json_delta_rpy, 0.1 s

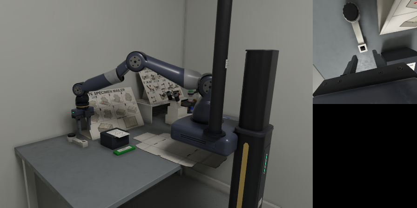R 605 360 858, 0 -1 -100, 8 -100 1, 48. Base. Camera -438 935 1265, 65 -73 -22, -74 -67 2

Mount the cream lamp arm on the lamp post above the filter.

{"arm": {"position": {"x": 0.3, "y": 1.4, "z": -3.8}, "rotation": {"roll": 0.1, "pitch": -0.1, "yaw": -0.2}}}
